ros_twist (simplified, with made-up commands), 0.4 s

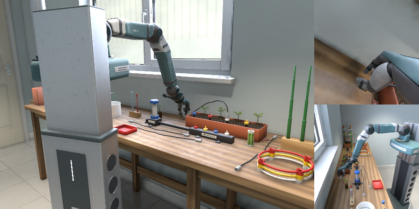R 688 -183 45, 21 7 -98, 87 -47 15, 15, tips 15 26 124, 15 68 126, 6 44 74. Base. Camera -791 -603 459, 90 37 -22, 37 -93 -2

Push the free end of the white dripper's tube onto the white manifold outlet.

twist: {linear: {x: 0.003, y: -0.016, z: -0.046}, angular: {x: -0.03, y: -0.02, z: 0.01}}
gripper: {position: 0.005}
thumb: {thumb_x: 0.000, thumb_y: 0.015, thumb_z: 0.000}
index: {index_x: 0.001, index_y: -0.023, index_z: 0.000}
middle: {middle_x: 0.000, middle_y: 0.000, middle_z: 0.000}
cmd_vel: {linear: {x: 0.000, y: 0.000}, angular: {z: 0.000}}
